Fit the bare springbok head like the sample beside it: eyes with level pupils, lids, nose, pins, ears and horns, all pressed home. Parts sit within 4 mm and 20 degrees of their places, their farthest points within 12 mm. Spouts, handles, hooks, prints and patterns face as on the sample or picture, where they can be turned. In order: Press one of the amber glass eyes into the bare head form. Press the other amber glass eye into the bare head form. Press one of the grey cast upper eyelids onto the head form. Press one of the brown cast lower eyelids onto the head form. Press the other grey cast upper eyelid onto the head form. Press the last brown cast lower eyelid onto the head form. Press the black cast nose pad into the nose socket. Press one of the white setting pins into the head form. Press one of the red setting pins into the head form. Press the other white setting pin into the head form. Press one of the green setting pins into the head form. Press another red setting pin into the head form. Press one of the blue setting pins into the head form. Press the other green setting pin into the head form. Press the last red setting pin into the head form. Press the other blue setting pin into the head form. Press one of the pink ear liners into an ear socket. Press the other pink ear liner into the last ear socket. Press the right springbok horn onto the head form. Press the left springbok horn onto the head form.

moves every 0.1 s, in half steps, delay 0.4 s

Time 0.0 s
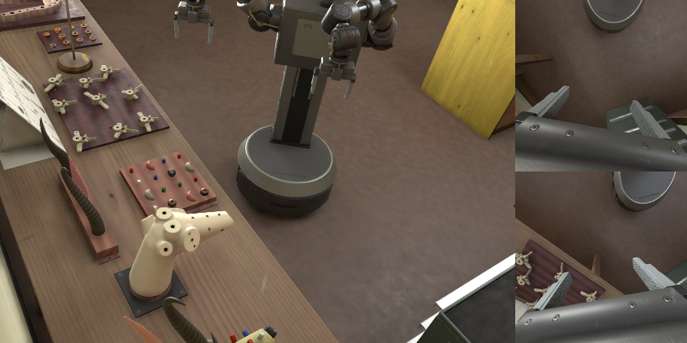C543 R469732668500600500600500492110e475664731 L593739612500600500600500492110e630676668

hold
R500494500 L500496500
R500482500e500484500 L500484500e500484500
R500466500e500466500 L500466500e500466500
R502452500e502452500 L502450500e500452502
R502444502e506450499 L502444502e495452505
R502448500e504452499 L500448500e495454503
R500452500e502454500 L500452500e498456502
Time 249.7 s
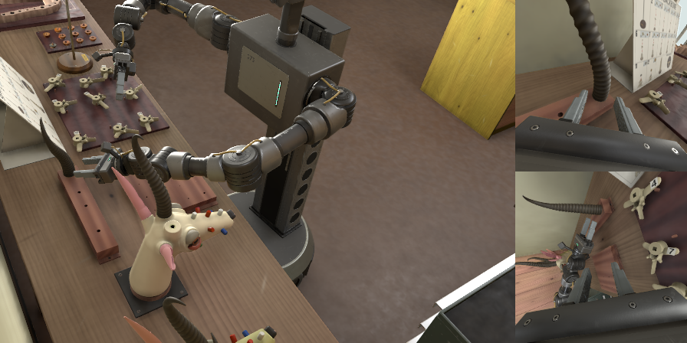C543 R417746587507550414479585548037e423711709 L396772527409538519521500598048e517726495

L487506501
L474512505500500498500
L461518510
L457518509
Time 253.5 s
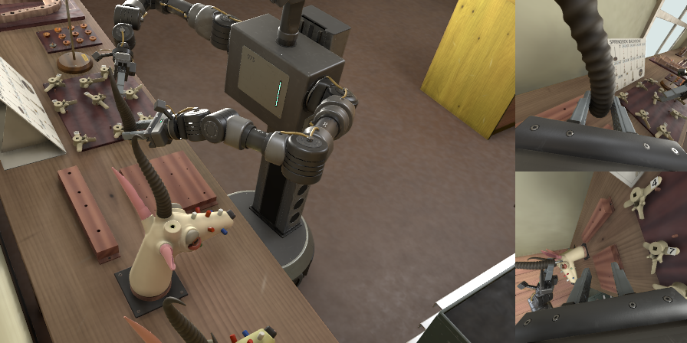C543 R417746587507550414479585548037e423711709 L438723519409537520522500598035e554690471

L574434426
L569438419
L563446409
L556452402
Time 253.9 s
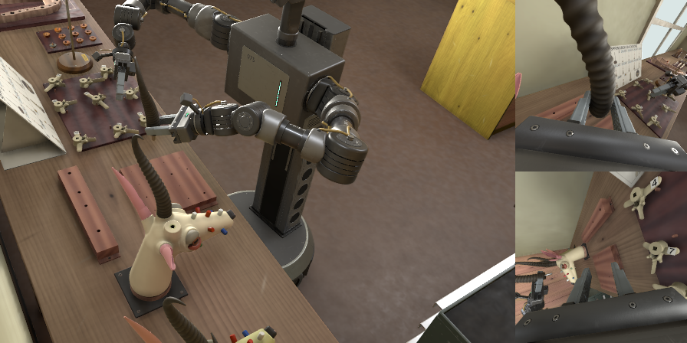C543 R417746587507550414479585548037e423711709 L455709509410538520522500598035e574684467

L546464393
L537474387e538506502
L526492383e522506501
L514508382e505512497
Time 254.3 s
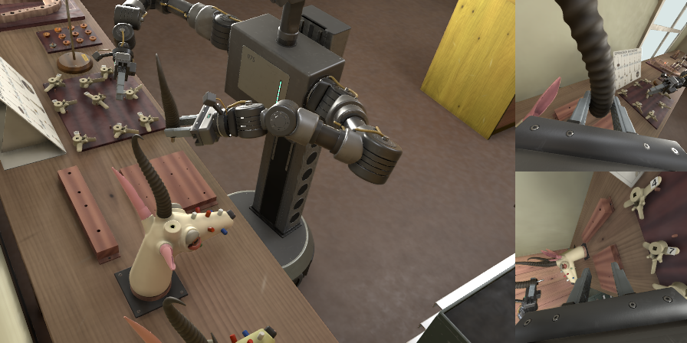C543 R417746587507550414479585548037e423711709 L469697494410538520522500598035e592682467

L504530382e489516494
L494546390
L487562403
L485570421
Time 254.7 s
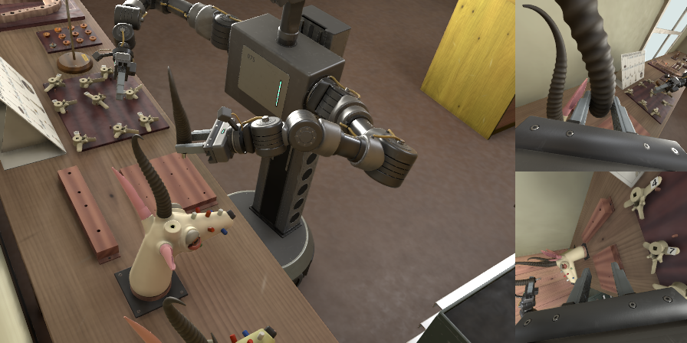C543 R417746587507550414479585548037e423711709 L477692472410538521522500597035e601683467

L487568446
L491558467
L497538487
L499520496
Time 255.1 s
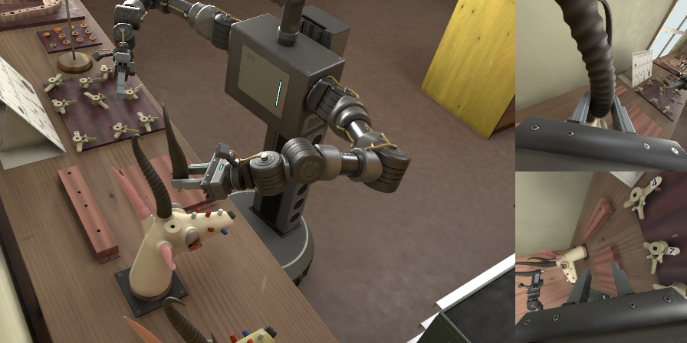C543 R417746587506550414479585548037e423711709 L477700450410538521522499597035e597687466

hold
hold
hold
hold
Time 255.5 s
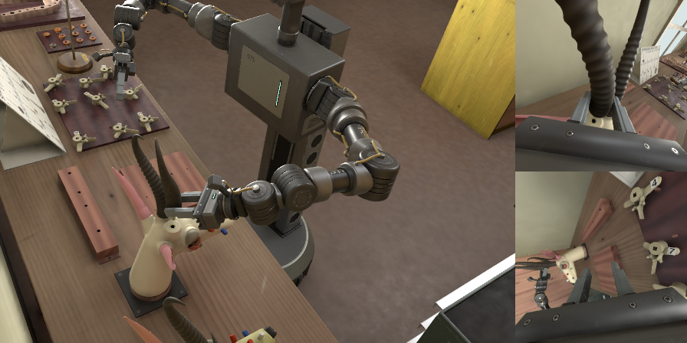C543 R417746587507550414479585548037e423711709 L475712442410538521522500598035e593693464

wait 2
L500506502500500502500
L500514502499500504500
L500520500499500504500
L500520498499500504500
L500518500
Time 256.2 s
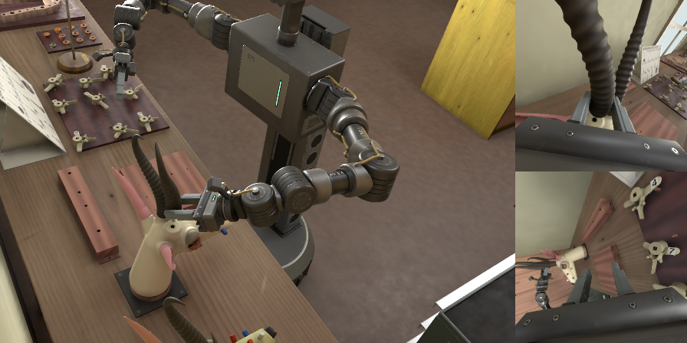C543 R417746587507550414479585548037e423711709 L474713442410538520522500598035e593693464

L502518502500500502500
L502520502
L500526500
L500534500
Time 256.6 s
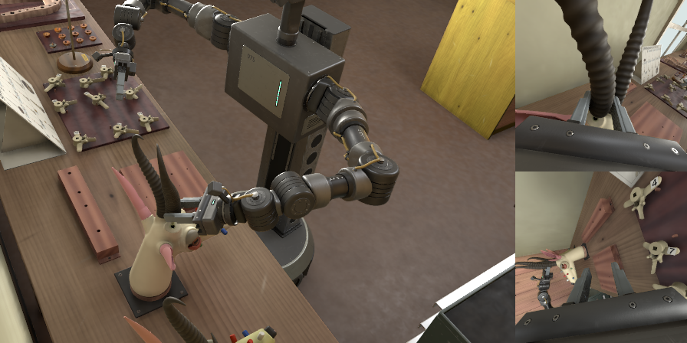C543 R417746587507550414479585548037e423711709 L474716442409536520522501598035e594696463

L500534500
L502536500499500496500
L502538502500500492500
L502546502501500488500
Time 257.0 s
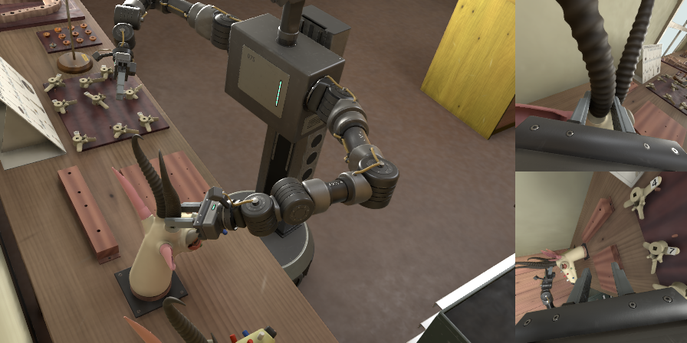C543 R417746587507550414479585548037e423711709 L474720442408535520522501598035e594698463

L503556503501500486500
L504558501
hold
hold
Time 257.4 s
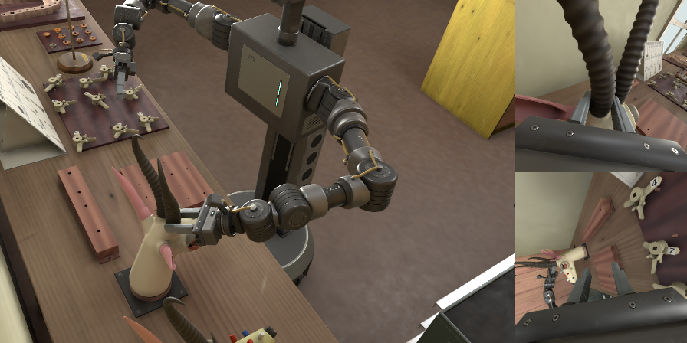C543 R417746588507550414479585548037e423711709 L474725442409536520522502598035e594700463

hold
hold
L502522502499500494500
L500500500500500500500
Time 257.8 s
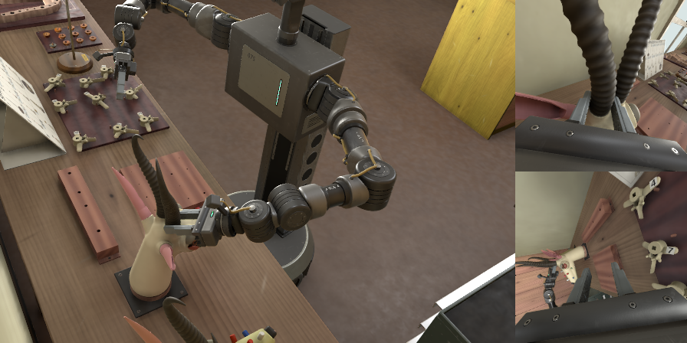C543 R417746588506550414479585548037e423711709 L474726442409537520522501598036e594701463

L500496500500500502500
hold
L502494500
hold
hold
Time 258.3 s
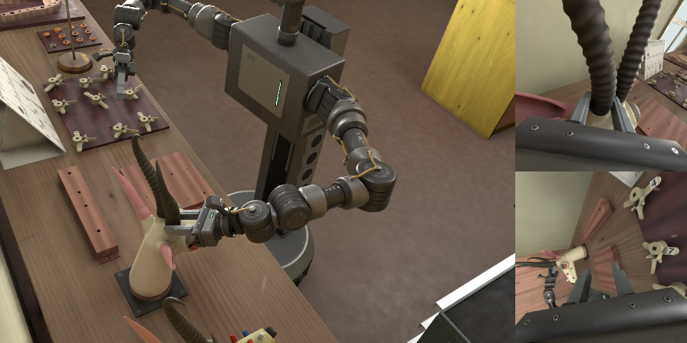C543 R417747588507550414479585548037e423711709 L474726442409537520522501598035e594701463

L502496500498500502510
hold
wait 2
L500502502500500500500
hold
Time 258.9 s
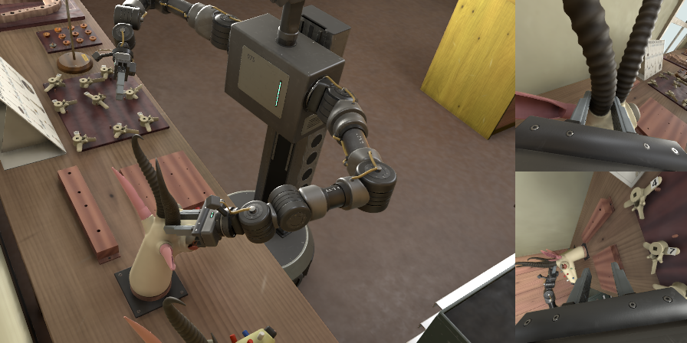C543 R417746587507550414479585548037e423711709 L474726442409536520522501598035e594701463

L504500499
L513496497
L526490495
L537484492
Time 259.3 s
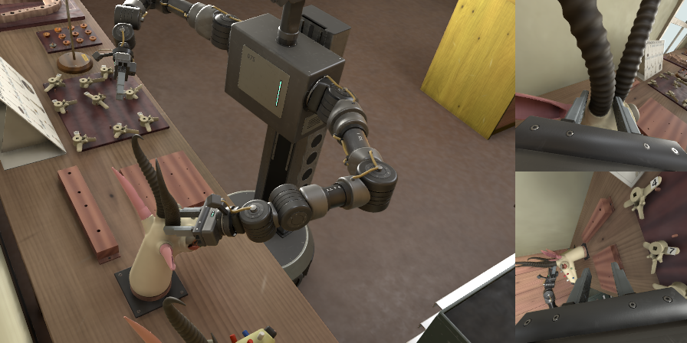C543 R417746587507550414479585548037e423711709 L474726442409536520522501598045e594701463

L554480489500502498500
L568480488499506496500
L584488492497512493500
L598500499496516491500
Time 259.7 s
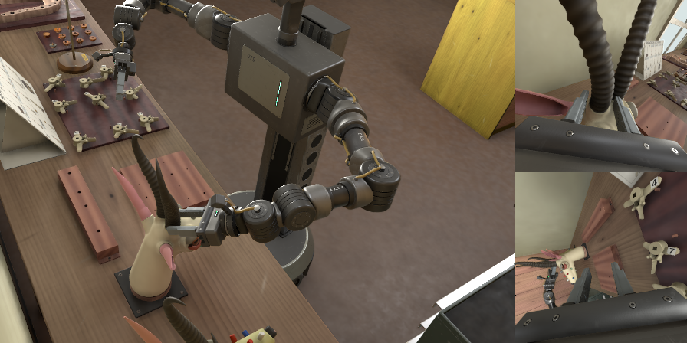C543 R417746587507550414479585548037e423711709 L477724442409536520522501598045e596700463

L607516507496518489500e558484517
L607528515498520489500
L600538520498520489500
L592540520498522489500
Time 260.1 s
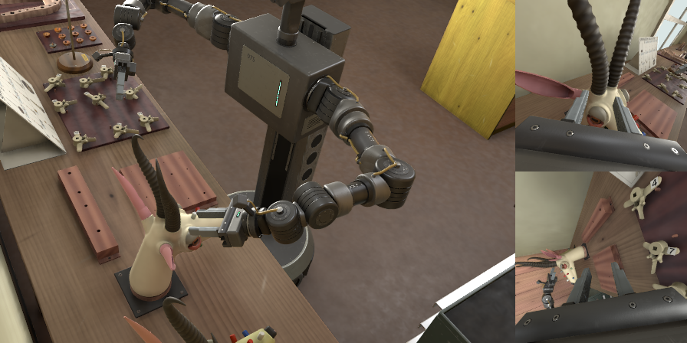C543 R417746587507550414479585548037e423711709 L492721440411539524527502596045e605698464

L574536518496520489500
L550524513498518491500
L527514508497514493500
L512506503
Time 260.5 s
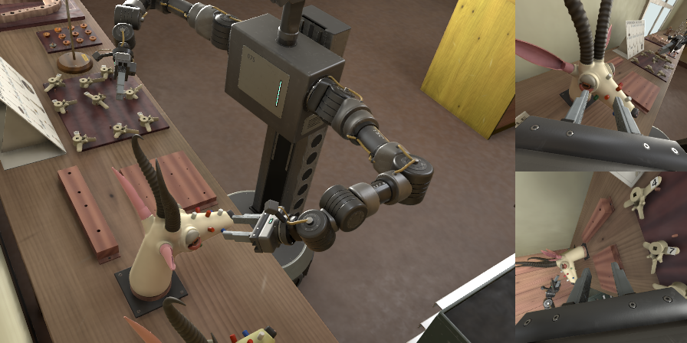C543 R417746587507550414479585548037e423711709 L512727443418545534539501592045e617697468

hold
L500500500500502498500
hold
hold
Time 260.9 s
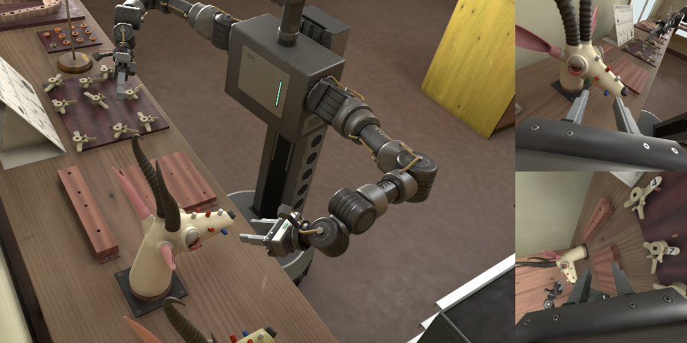C543 R417746587507550414479585548037e423711709 L521731445424550541548501588045e619696469

hold
hold
hold
hold
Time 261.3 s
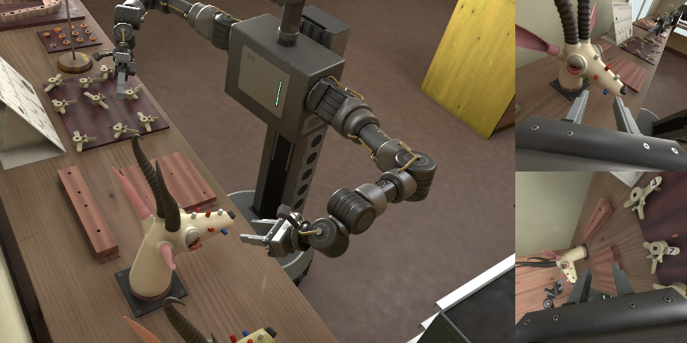C543 R417746587507550414479585548037e423711709 L521731445425551543550500587045e618694469

hold
hold
hold
hold
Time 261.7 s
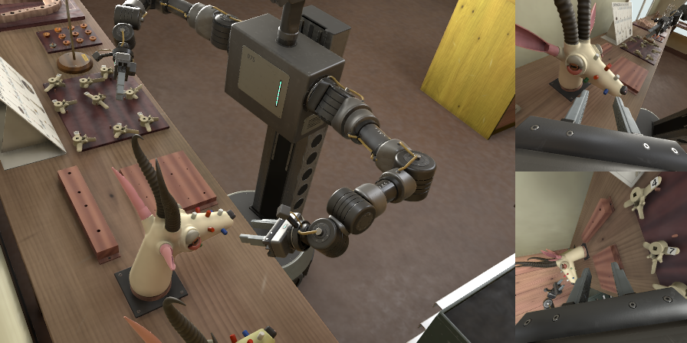C543 R417746587507550414479585548037e423711709 L521731445425551543550500587045e618694469

hold
hold
hold
hold
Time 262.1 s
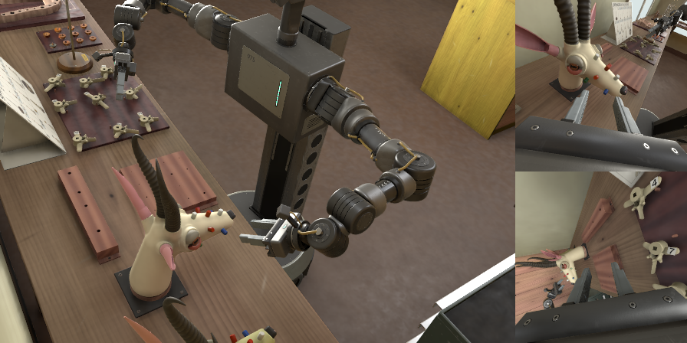C543 R417746587507550414479585548037e423711709 L521731445425551543550500587045e618694469

done
